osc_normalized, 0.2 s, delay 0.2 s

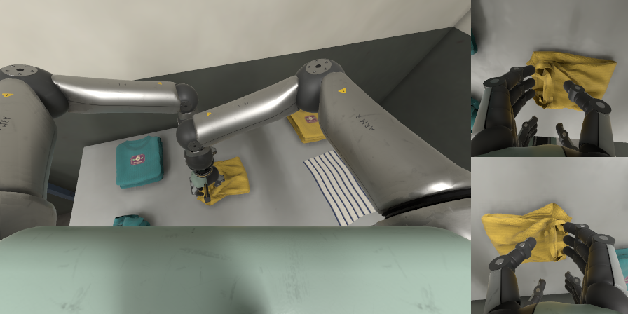R 351 106 920, 0 3 -100, -26 96 3, 44, tips 0 -31 145, 23 31 147, 0 30 147, -23 30 147. L 469 143 918, -1 2 -100, 28 -96 -3, 46, tips 0 33 145, 23 -31 147, 0 -31 147, -23 -31 147. Base. Head 0 60. Camera 122 2 1549, 49 0 -87, 0 -100 0

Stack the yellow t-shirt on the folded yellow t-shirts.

[0.029, -0.120, 0.015, 0.012, -0.001, 0.001, 0.21, 0.000, -0.007, 0.000, 0.000, 0.008, 0.000, 0.000, 0.008, 0.000, 0.000, 0.010, 0.000, 0.034, -0.117, 0.016, 0.025, 0.002, 0.000, 0.18, 0.000, 0.015, 0.000, 0.000, -0.006, 0.000, 0.000, -0.007, 0.000, 0.000, -0.006, 0.000, 0.000, 0.000, 0.000, 0.000, 0.000]
